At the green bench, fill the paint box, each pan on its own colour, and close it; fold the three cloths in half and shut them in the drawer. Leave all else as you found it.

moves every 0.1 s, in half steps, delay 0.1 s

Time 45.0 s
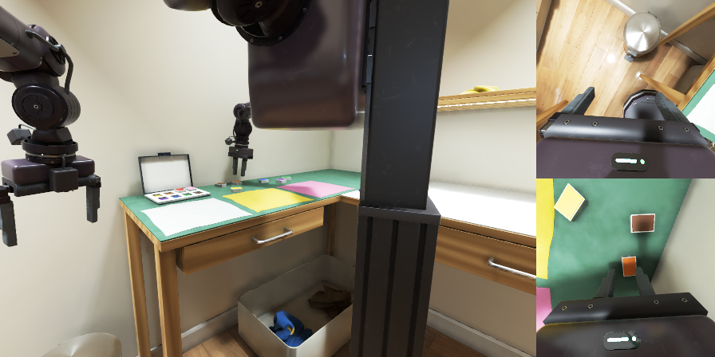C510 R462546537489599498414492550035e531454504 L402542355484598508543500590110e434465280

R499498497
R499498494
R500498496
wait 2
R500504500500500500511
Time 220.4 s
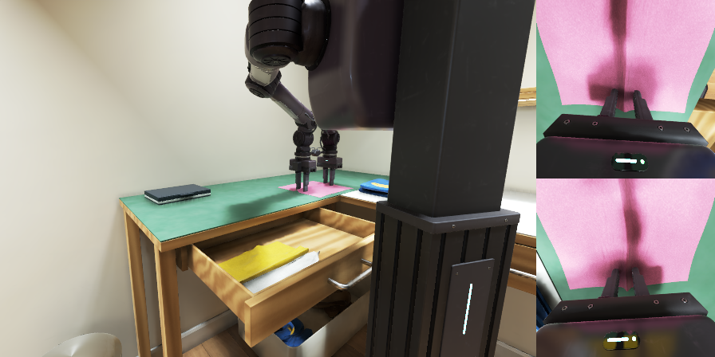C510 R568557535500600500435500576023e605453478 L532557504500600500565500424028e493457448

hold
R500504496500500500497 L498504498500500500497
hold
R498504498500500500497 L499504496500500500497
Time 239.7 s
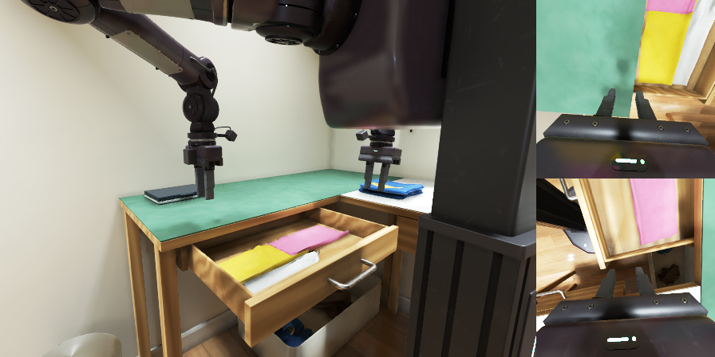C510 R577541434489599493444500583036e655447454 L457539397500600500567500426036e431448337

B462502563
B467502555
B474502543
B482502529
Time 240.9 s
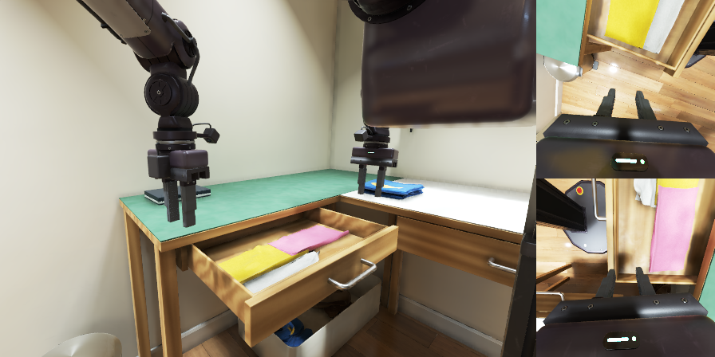C510 R568541418490599490427500569036e637447454 L458539355500600500582500442036e449448286

hold
R496504495500500500492
R491510488500502500500
R484516483499504502500
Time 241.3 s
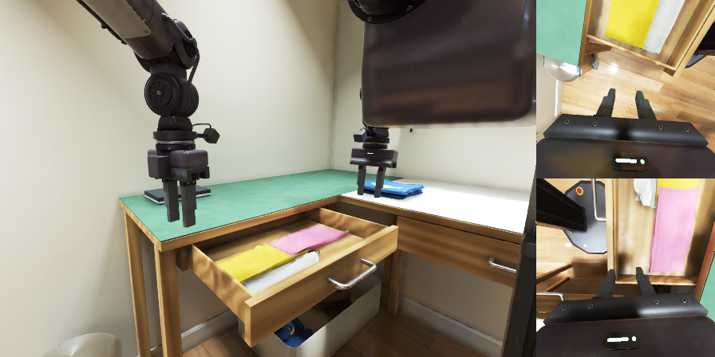C510 R567542417491599490427500569036e636447454 L458539356500600500582500442036e449448286

R479522477
R472528473499504502500
R466532467499506502500
R464536466498506503500
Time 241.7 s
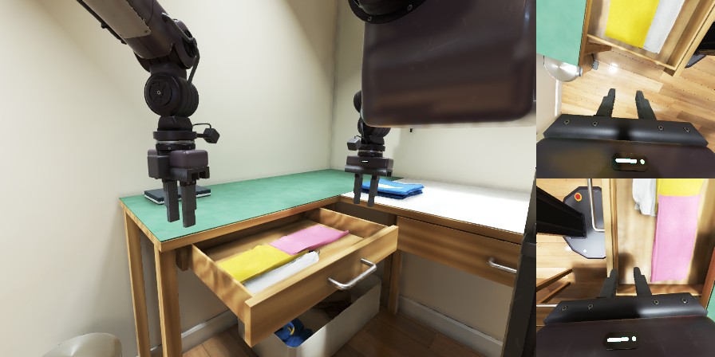C510 R561547412489599490430500571028e626449458 L458539356500600500582500442036e449448286

R464538463498504503500
R467534463498504503500e432524507
R470530460498506503500
R480522452499504509500
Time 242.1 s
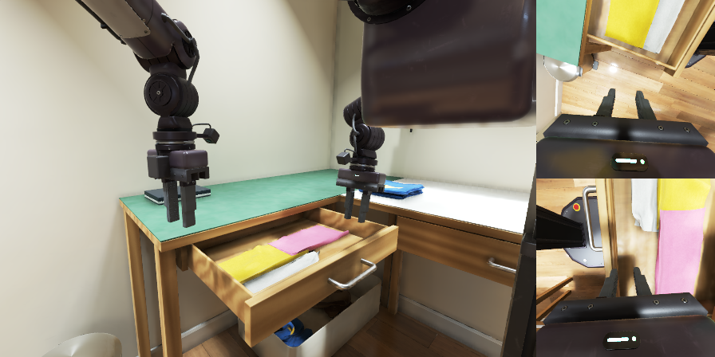C510 R553555404487599489432500574028e610455461 L458539356500600500582500442036e449448286

R493514444500502514500
R501510437502500515500
R502508436501500517500
R501506437501500517500
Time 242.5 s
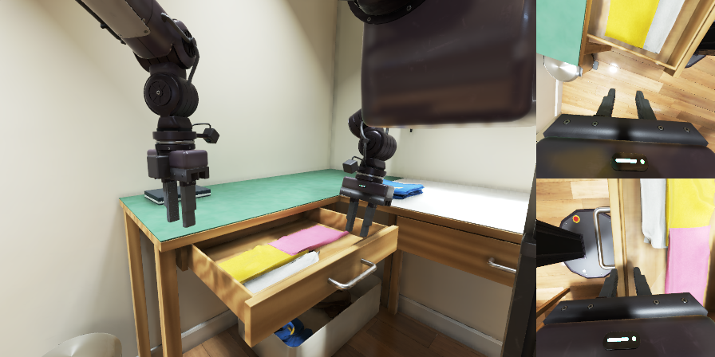C510 R551559391478597490434493574028e602463460 L458539356500600500582500442036e449448286

R502508440501500517500e481538488
R501514442502500515500
R500518446502500515500
R502522459506502513500
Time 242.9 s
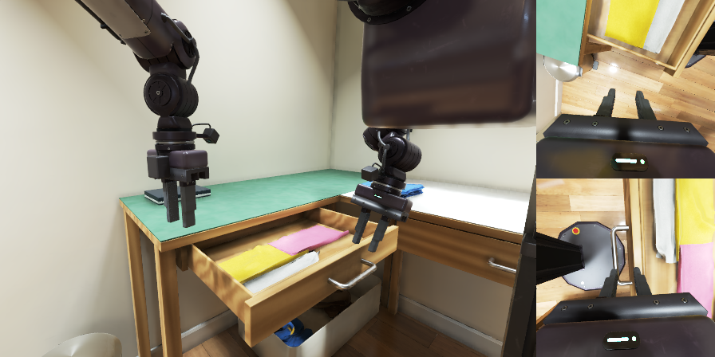C510 R551562378466594491435484574028e598472458 L458539356500600500582500442036e449448286

R504526474507502511500
R503522483506500509500
R501516491506500506500
hold
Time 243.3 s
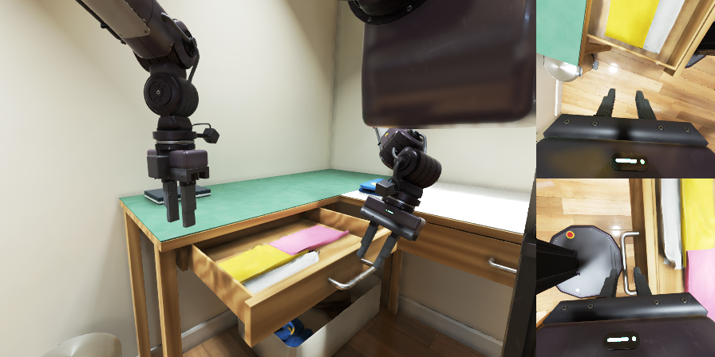C510 R551567373459591496437475574028e589477455 L458539356500600500582500442036e449448286

R503502499
hold
hold
hold
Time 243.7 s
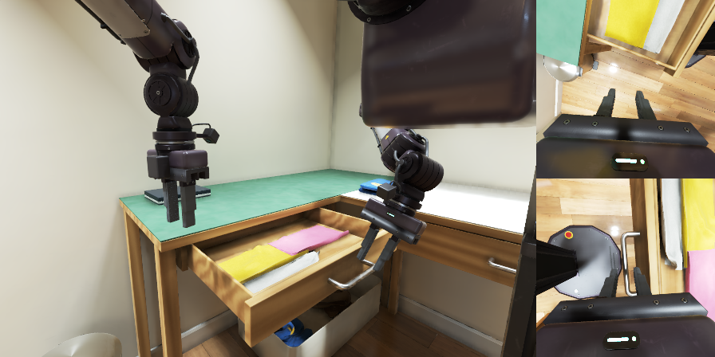C510 R551568372459591497438474574028e585477454 L458539356500600500582500442036e449448286

hold
R500506500
R498512499
R494520499
R489526498
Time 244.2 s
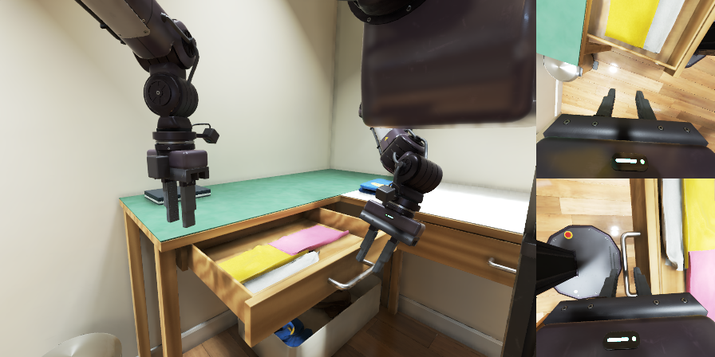C510 R550569372459591497438474574028e585478453 L458539356500600500582500442036e449448286

R489528498
R489526498
R494520499
R496514500
